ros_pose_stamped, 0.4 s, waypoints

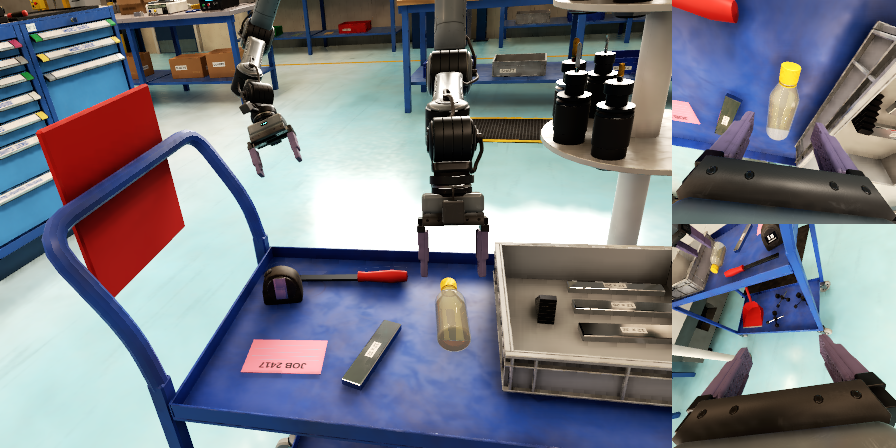R 349 -61 773, 36 64 -68, 67 -68 -30, 94. L 501 527 755, 30 20 -93, -56 83 0, 80. Base. Camera 1123 892 1223, -63 -63 -46, -67 74 -10
right_pose: {position: {x: 0.3489, y: -0.0615, z: 0.7732}, orientation: {x: -0.868, y: -0.290, z: -0.296, w: 0.272}}
right_gripper: {position: 0.0940}
left_pose: {position: {x: 0.5013, y: 0.5275, z: 0.7546}, orientation: {x: -0.288, y: 0.940, z: 0.054, w: 0.175}}
left_gripper: {position: 0.0800}
base: {forward: 0.0000, left: 0.0000, turn_left: 0.000}

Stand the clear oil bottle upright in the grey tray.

right_pose: {position: {x: 0.3489, y: -0.0612, z: 0.7732}, orientation: {x: -0.868, y: -0.290, z: -0.296, w: 0.273}}
left_pose: {position: {x: 0.5126, y: 0.5334, z: 0.6881}, orientation: {x: -0.292, y: 0.939, z: 0.054, w: 0.174}}
base: {forward: 0.0000, left: 0.0001, turn_left: 0.000}
